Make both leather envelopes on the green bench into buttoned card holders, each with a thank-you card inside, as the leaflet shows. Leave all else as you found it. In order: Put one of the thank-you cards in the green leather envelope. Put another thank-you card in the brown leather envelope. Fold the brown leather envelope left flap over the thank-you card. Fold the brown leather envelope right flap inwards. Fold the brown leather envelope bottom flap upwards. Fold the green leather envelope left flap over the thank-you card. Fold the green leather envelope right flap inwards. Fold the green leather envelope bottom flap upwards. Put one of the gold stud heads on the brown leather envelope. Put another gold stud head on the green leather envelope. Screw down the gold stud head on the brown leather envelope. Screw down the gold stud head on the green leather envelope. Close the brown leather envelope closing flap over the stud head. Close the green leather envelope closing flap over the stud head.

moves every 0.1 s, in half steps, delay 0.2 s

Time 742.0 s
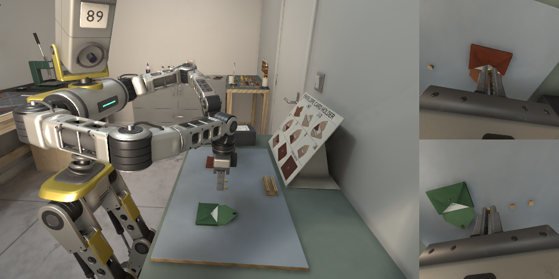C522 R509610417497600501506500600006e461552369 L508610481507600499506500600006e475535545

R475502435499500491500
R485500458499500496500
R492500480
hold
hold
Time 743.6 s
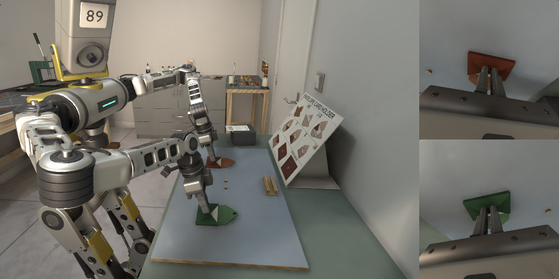C522 R500616399528596499505500600007e441554343 L505616481527596498507500600007e474537547

R500506500500500528500 L500506500502500529500
R500506500502502535500 L502506501502500535500
R500504500501500539500 L502506501503500537500
R502504501502500535508 L500504500502500535500
R502500501501500515500 L502500501501500515500
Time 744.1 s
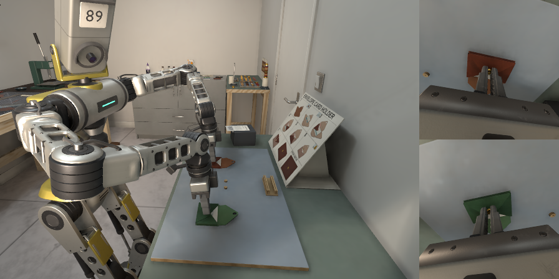C522 R500616399511599499505500600008e446552346 L506616481510599499507500600007e476537545

R502496501499500496500 L502498501499500496500
R502496501499500491500 L502496501499500491500
R500496500499500496514 L500496500499500496514
L501498498
hold
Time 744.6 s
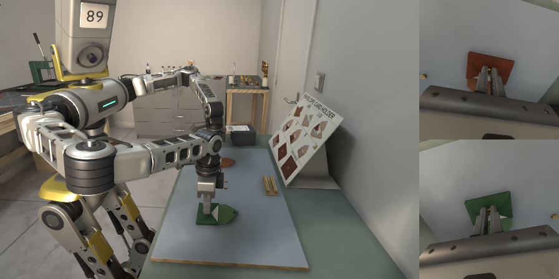C522 R500616399500600500505500600007e448552349 L506616481500600500507500600007e477538543

hold
hold
hold
R504502501500498500493 L502502501500450500494e502494494
R504502499500494500500 L503502503500400500500
R503502499500494500500 L503502503500380500500
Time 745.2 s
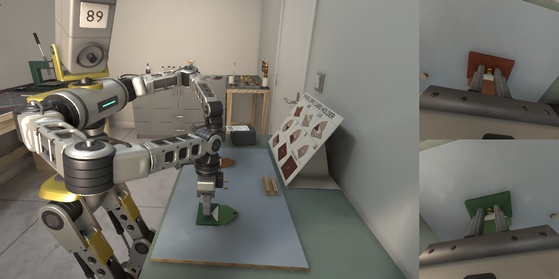C522 R500615399500600500505500600017e448552349 L506616481500600500503500600021e477538543

R500502500500494500500 L500502500500380500500e499492497
R500500500500494500500 L500500500500378500500
R500500500502494501500 L500498500500378500500
R502498501500494500500 L500500500500378500500
R500500500500494500500 L500502500500378500500e502492494
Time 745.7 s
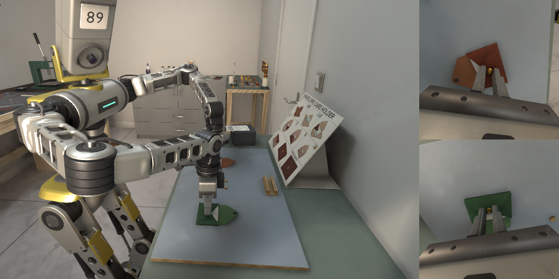C522 R501616399500600500499500600014e448553350 L506616481500600500412500548015e477536542

R500500500500494500500 L500500500500378500500
R500502500500494500500 L500500500500378500500
R500502500500494500500 L500500500500378500500e499490496
R500500500500494500500 L500500500500378500500
R500498500500494500500 L500498500500378500500
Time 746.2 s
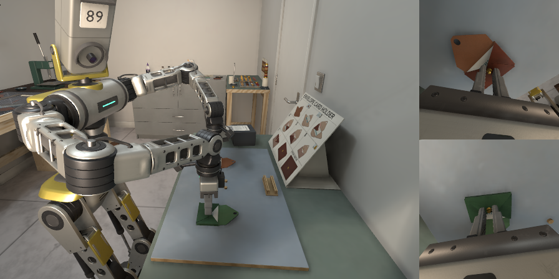C522 R501616399500600500494500600014e449552350 L506616481500600500419500442015e477535541

R500498500500494500500 L500500500500378500500
R500500500500494500500 L500500500500378500500e500486494
R500500500500494500500 L500500500500378500500
R500502500500494500500 L500500500500380500500
R500502500500494500500 L500502500502380501500
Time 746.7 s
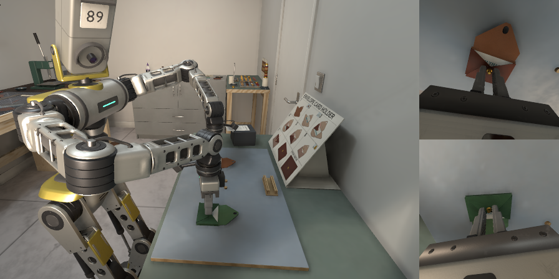C522 R501616399500600500488500599014e448552350 L506616481500600500517500401015e477532540

R500500500500494500500 L500500500502378501500e500502500
R500500500500494500486 L500498500500386500485
L500500500500428500500
R500500500500498500500 L500500500500472500500
R500500500
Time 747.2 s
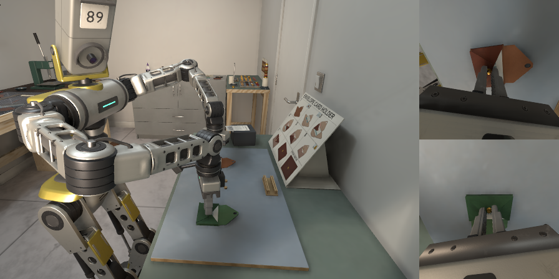C522 R501616399500600500482500598007e448553350 L506616481500600500594500466007e477531540

R500500500500508500500 L500500500500508500500
R500504500500550500500 L500506500500550500500
R500510500500594500500 L500510500500596500500
R500510500500618500500 L500510500500618500500
R500510500500622500500 L500510500500622500500
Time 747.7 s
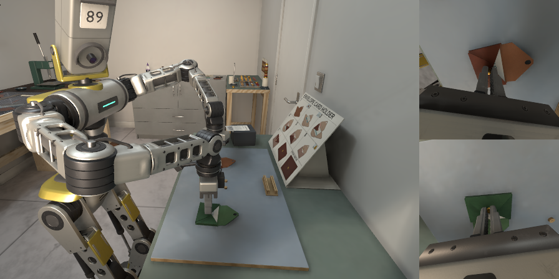C522 R501616399500600500506500600006e449553350 L506616481500600500586500449006e477531540

R500510500500622500500 L500510500500624500500
R500510500500622500500 L499510502500624500500e502510501
R500510500502622501500 L499510502499624502500e503508499
R500510500502622501500 L499510502501622503500e503510499
R500510500500624500500 L499510502500622500500e502512501
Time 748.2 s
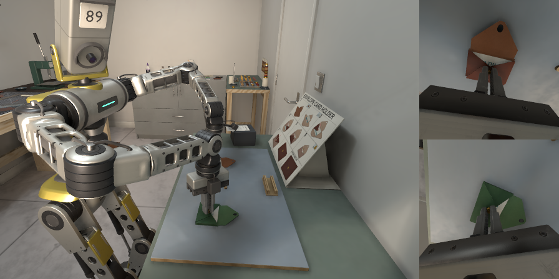C522 R501616399500600500592500538006e448554350 L506616481501600500492500400006e477534541

R500508500500624500500 L499510502500624500500e498508506
R500508500500622500500e498502499 L499510502500624500500e499508504
R502508501500622500500e500498500 L499510502502624501500
R502508501500622500500 L499510504502622501500
R502508501500622500500 L501510503502622501500
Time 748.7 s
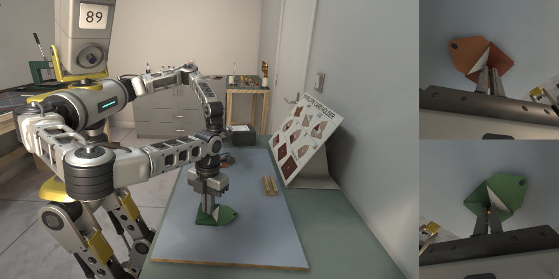C522 R501616399500600500575500433007e448555349 L506616481500600499407500464006e477536542

R502508501500624500500 L501510503500624500500
R502508501500624500500 L501510503500624500500
R500508500500622500500 L501510503502624501500e499502502
R500508500500622500500 L501510503502622501500e500500500
R500508500500622500500 L501508503502622501500e499504502
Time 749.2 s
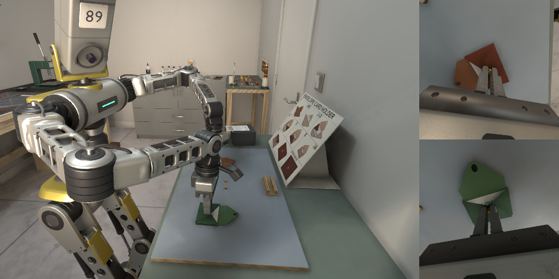C522 R501616399500600500472500404007e448556350 L506616481501600499427501569006e477538543

R500508500500622500500 L501508503500624500500e499506502
R501508498502622501500 L501508503500624500500
R501508498502624501500e498502499 L502508501500622500500
R501502498499624502500 L502504501502622501500
R501498498499614502510 L502500501502616501510
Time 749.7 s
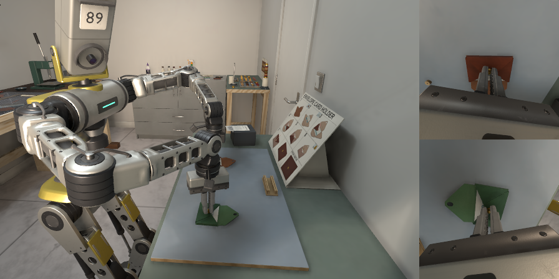C522 R501616399501600500401501483007e448558349 L506616481500600499530500595006e476539543

R500498500500572500508 L502498501500574500508
R500498500500528500500 L502498501500528500500
hold
R500500500500492500500 L500500500500492500500
R500500500500448500500 L500500500500450500500
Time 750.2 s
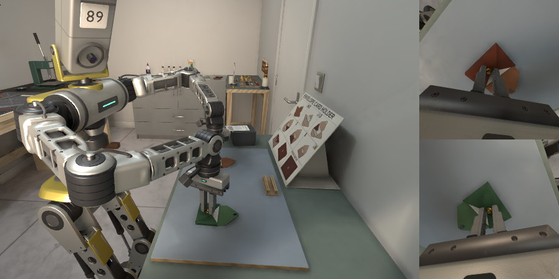C522 R501616399500600500412500548015e448558350 L506616481500600500583500556014e477540543

R500500500500404500500 L500500500500404500500
R500500500500382500500 L500502500501382498500e501494496
R500500500500378500500 L500502500501378498500
R500500500500378500500 L500500500500378500500
R500500500500378500500 L500500500500378500500e498490499
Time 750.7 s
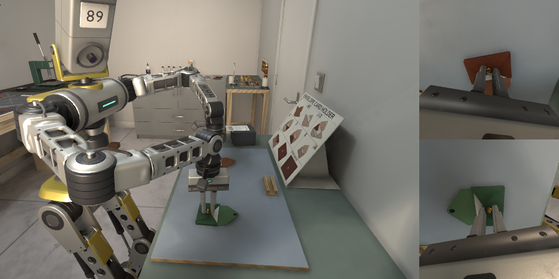C522 R501616399500600500402500481015e448558350 L506616481500600500528500596014e477539543

R500500500500378500500 L500500500500378500500
R500500500500378500500e499490497 L498500499500378500500
R500500500500378500500 L500500500500378500500
R500500500500378500500 L500500500500378500500
R500502500500378500500 L500502500500378500500
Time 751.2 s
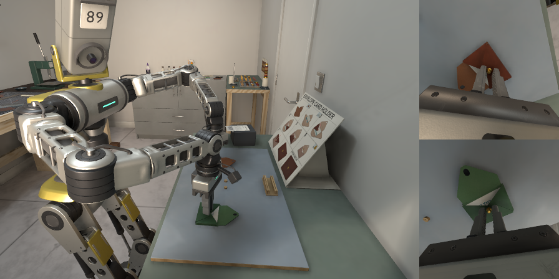C522 R501616399500600500475500403015e448556350 L506616481500600500425500567014e477537543

R500500500500378500500 L500500500500378500500e498490499
R500500500500378500500 L500500500500378500500
R500500500500378500500 L500500500500378500500
R500500500500378500500 L500500500500378500500
R500500500500378500500 L500500500500378500500e502492494
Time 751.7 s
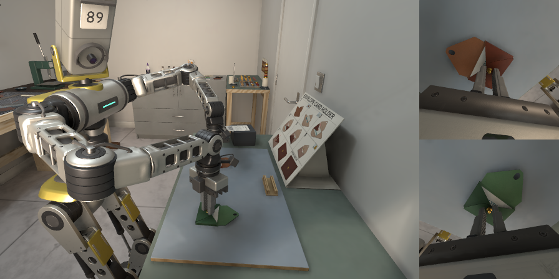C522 R501616399500600500576500435015e448555350 L506616481500600500408500462014e477536542

R500500500500378500500 L500500500500378500500
R500500500500378500500 L500500500501378498500
R500502500500378500500 L500500500502378501500e500490494
R500500500500378500500 L500500500500380500500
R500500500500380500500e502490501 L500500500500378500500
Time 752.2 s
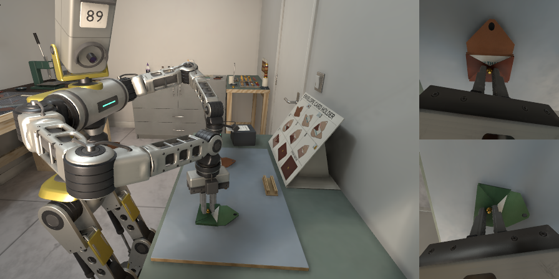C522 R501616399500600500591500541015e448554350 L506616481500600500495500400014e477534542

R500500500500378500500 L500500500500378500500
R500500500500378500500 L500500500500378500500e501486492
R500500500500386500485 L500500500500386500485
R500500500500428500500 L500500500500428500500
hold
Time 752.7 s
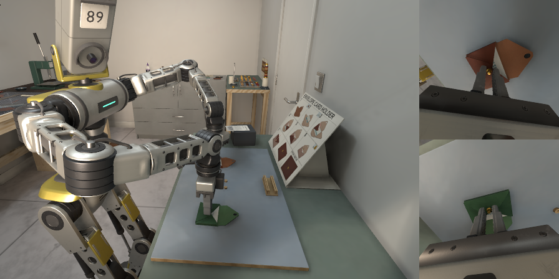C522 R501616399500600500504500600010e448553349 L506616481500600500587500451012e477532540

R500500500498496499500 L500500500500496500500
hold
hold
R500506500502550501500 L500506500500550500500
R500510500502600501500 L500510500500600500500
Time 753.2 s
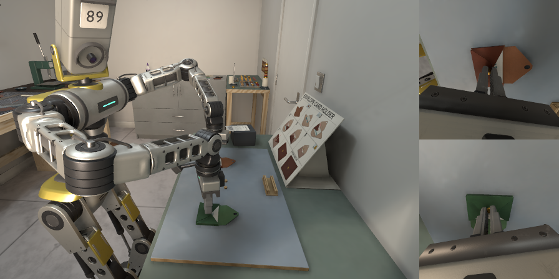C522 R501616399501600500482500598006e448553349 L506616481500600500596500471006e477531540

R500510500500620500500 L500510500500620500500
R500510500499622502500 L500510500502622501500e502510501
R500510500499622502500 L498510499502624501500e503510497
R500510500500622500500 L497510501501624503500e501510503
R500510500500624500500 L497510501499624502500e501512504
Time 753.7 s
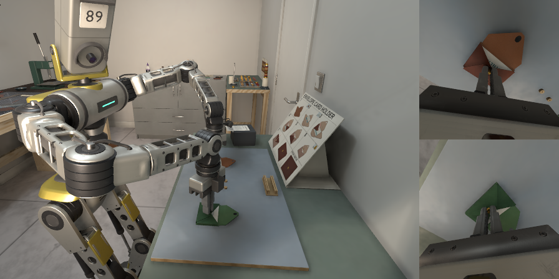C522 R501616399500600500567500575006e448554350 L506616481501600500536500407006e477533541

R500510500502624501500 L499510502499622502500e501514504
R500510500500622500500 L499510502502622501500e501512503
R500510500500622500500 L499510502502624501500e502512501
R500510500500624500500 L499510502500624500500e502512501
R500510500500624500500 L499510504499622502500e501512503
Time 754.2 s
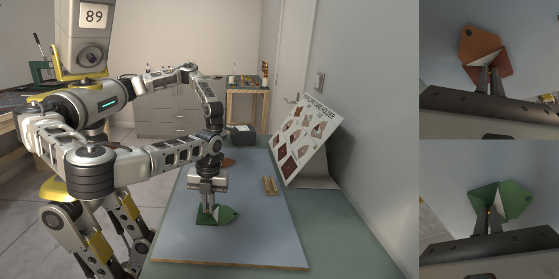C522 R501616399500600500596500473006e448555350 L506616481501600500432501427006e477535541

R500510500500622500500 L499510504501622503500e502512501
R500510500500622500500 L501510504502624501500e499506504
R500510500500622500500 L501510503500624500500
R500510500500624500500e500502500 L501510503500624500500
R500510500502624501500 L501510503502622501500
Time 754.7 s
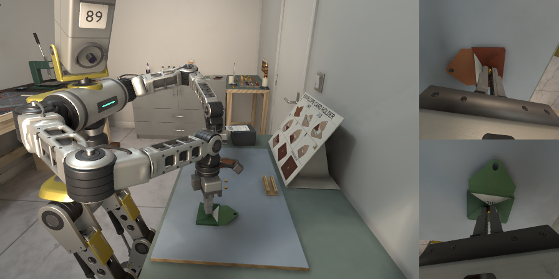C522 R501616399501600500517500401006e448556350 L506616481500600500405500530006e477536542

R500510500502622501500 L501510503502622501500
R500510500501622503500 L501510503500624500500
R500510500499622502500 L501510503500624500500e499502504
R500510500500622500500 L501510503500622500500
R500508500500624500500 L502508501502622501500
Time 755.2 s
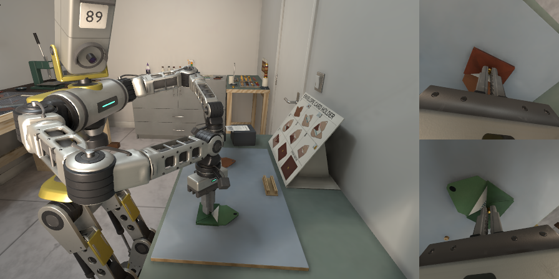C522 R501616399500600500418500442006e448557350 L506616481500600500486501599006e477539543

R500504500500624500500 L502504501502624501500
R500500500500614500510 L502500501500616500510
R500498500500572500508 L502498501500574500508e500500500
R500498500500528500500 L500498500500528500500
hold
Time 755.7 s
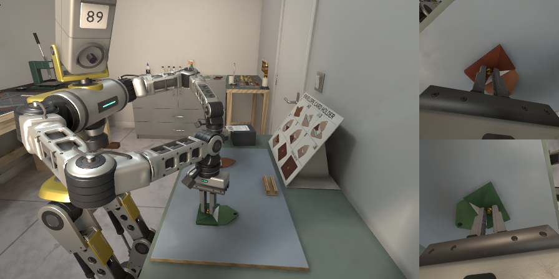C522 R501616399500600500410501543016e448559350 L506616481500600500580500560016e477540543

R500500500500492500500 L500502500500492500500
R500500500500450500500 L502502501500450500500
R500500500500404500500 L500500500500404500500e501496496
R500502500500382500500 L500500500500382500500
R500500500500378500500 L500500500500378500500
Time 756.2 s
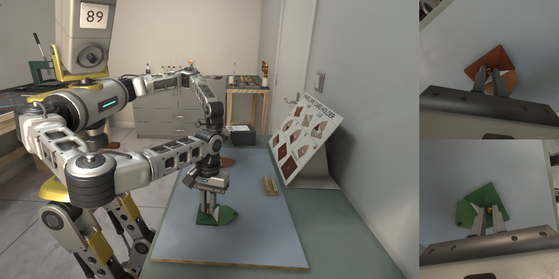C522 R501616399500600500403500525014e448559350 L506616481500600500567500574014e477539543

R500500500500378500500 L499500502500378500500e498490499
R500500500500378500500e504488501 L499500502500378500500
R500500500500378500500 L500500500500378500500
R500500500500378500500 L501500498500378500500
R500502500500378500500 L500502500500378500500
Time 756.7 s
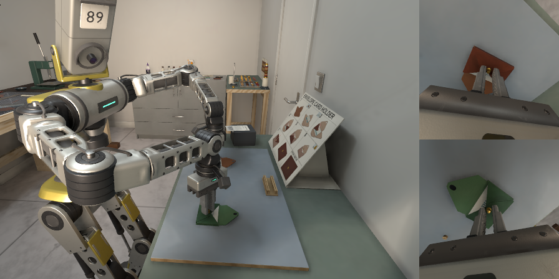C522 R501616399500600500435500424014e448557350 L506616481500600500462500593014e477537543

R500500500500378500500 L500500500500378500500
R500500500500378500500 L500500500500378500500e502494494
R500500500500378500500 L500500500500378500500
R500500500500378500500 L500500500500378500500
R500500500500378500500 L500500500500378500500e499490496
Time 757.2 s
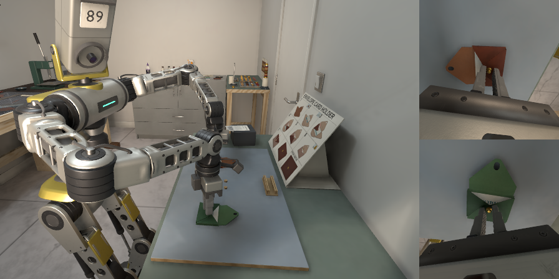C522 R501616399500600500541500409014e448556350 L506616481500600500400500506014e477536542

R500500500500378500500 L500500500500378500500
R500500500500378500500 L500500500500378500500
R500500500500378500500 L500500500500378500500
R500500500500378500500e502490501 L500500500500378500500e500488494
R500500500500378500500 L500500500500378500500
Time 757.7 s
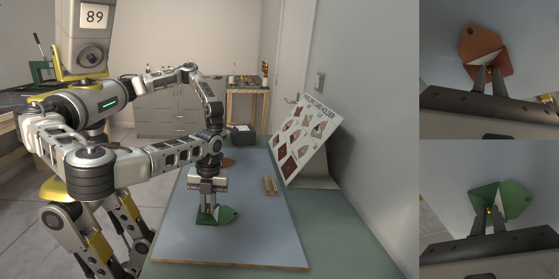C522 R501616399500600500600500497014e448555350 L506616481500600500452500413014e477535542

R500500500500378500500 L500500500500378500500
R500500500500378500500 L500500500502378501500
R500500500500378500500 L500500500502378501500e501486492
R500500500500378500500 L500500500500378500500
R500500500500388500485 L500500500500386500485
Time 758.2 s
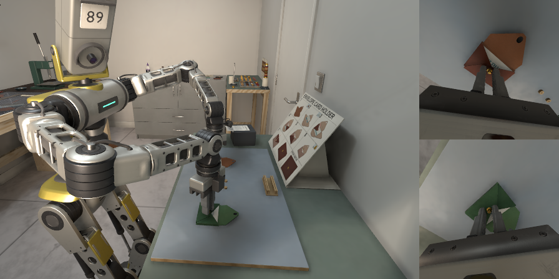C522 R501616399500600500546500589014e448554350 L506616481500600500558500418014e477532541

R500500500500428500500 L500500500500428500500
hold
R500500500500496500500 L500500500500496500500
R500502500500508500500 L500502500500508500500
R500506500500550500500 L500506500500550500500
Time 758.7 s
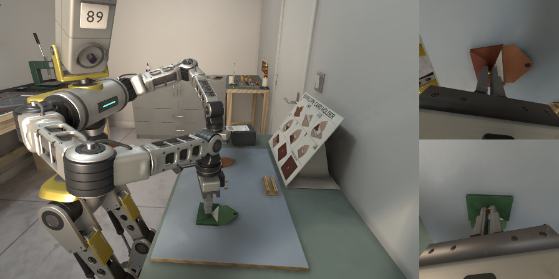C522 R501616399500600500482500598006e448554349 L506616481500600500596500471006e477530539

R500510500500596500500 L500510500500596500500e502508501
R500512500500618500500 L500510500500618500500
R500512500500622500500e503502503 L500510500500622500500
R500510500499622502500 L500510500499624502500
R500510500501624503500 L497510501499624502500
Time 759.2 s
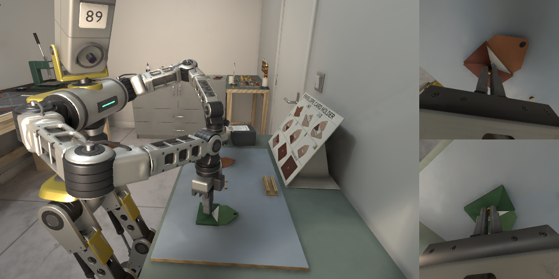C522 R501616399501600500548500588006e448554350 L506616481501600500556500417006e477531540

R500510500502624501500 L497510501500624500500
R501510498500624500500 L499510502502624501500e502508501
R501510498500624500500 L499510502502624501500e503508497
R501510498500624500500 L499510502502622501500e502510501
R501510498500624500500 L499510502500622500500e501512503
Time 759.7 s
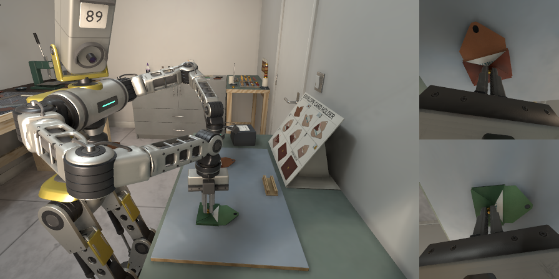C522 R501616399500600500600500495006e448555350 L506616481500600500449500414006e477534541

R498510499499624502500 L499510504499624502500e498508506
R498510499499622502500 L499510504501624503500e499508504
R498510499499622502500 L499510504502624501500e502512501
R498510499500624500500 L501510503502624501500e501510503
R498510499500624500500 L501510503500624500500e502510501
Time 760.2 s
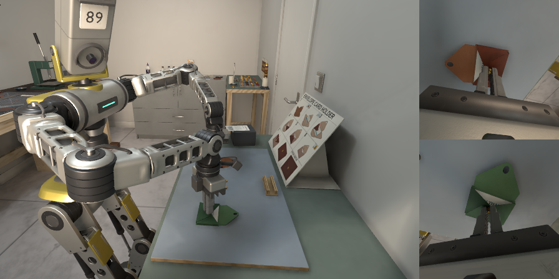C522 R501616399500600500539500408006e448556350 L506616481500600500400500508006e477536542

R498510499501624503500 L501510503500624500500e499506502
R498510499501624503500 L501510503500624500500
R500510500499624502500 L501510503502624501500
R500510500499624502500 L501510503502624501500
R500510500500622500500e501504503 L501510503500624500500
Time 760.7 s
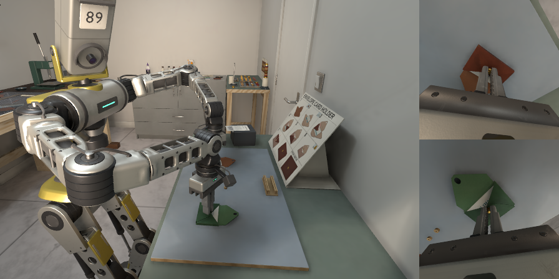C522 R501616399501600500433501425007e448558350 L506616481500600499464501593006e477537543

R500508500500622500500e498502499 L502510501500624500500
R500504500502624501500 L502504501500624500500
R500500500502616501510 L500500500502614501510
R500500500500574500508 L500500500500572500508
R500500500500528500500 L500500500500528500500
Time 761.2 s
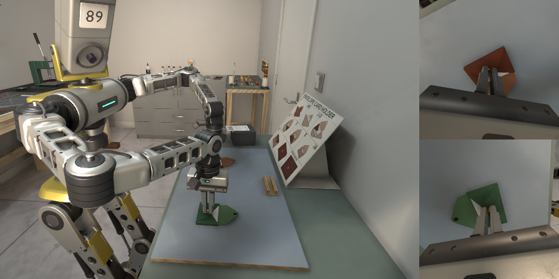C522 R501616399500600500404500527007e448559350 L506616481500600500568500573006e477539543

hold
hold
hold
R500500500500450500500 L500500500501450498500e501492498
R500500500500400500500 L500500500501402498500
R500500500500380500500 L500500500500380500500e498490499
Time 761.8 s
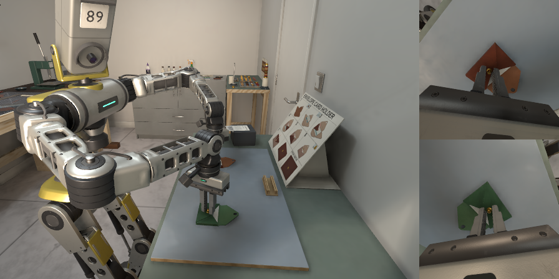C522 R501616399500600500412500548015e448560350 L506616481500600500582500557014e477540543

R500500500500378500500 L500502500499378502500
R500500500498378499500 L500500500500378500500
R500498500498378499500 L500498500500378500500
R500500500500378500500e502488501 L500500500500378500500e501492498
R500502500500378500500 L500502500500378500500
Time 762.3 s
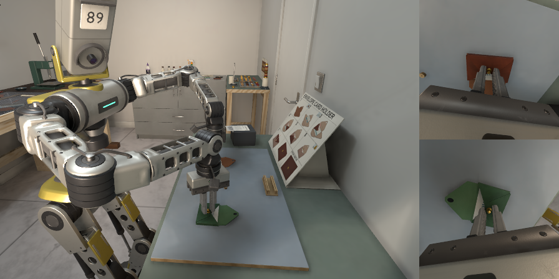C522 R501616399500600500414500450015e448558350 L506616481500600500495500600014e477538543

R500502500500378500500 L500500500500378500500
R500500500500378500500 L500502500500378500500e498490499
R500498500500378500500 L500500500500378500500
R500500500500378500500 L500500500500378500500
R500500500500378500500 L500500500500378500500
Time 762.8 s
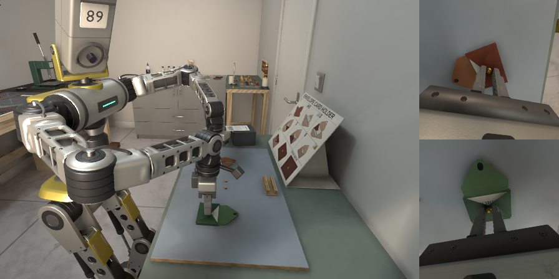C522 R501616399500600500508500400015e448557350 L506616481500600500408500538014e477536542

R500500500500378500500 L500500500500378500500e499488496
R500500500500378500500 L500500500500378500500
R500500500500378500500 L500500500500378500500
R500500500500378500500e502488501 L500500500500378500500
R500500500500378500500 L500500500500378500500
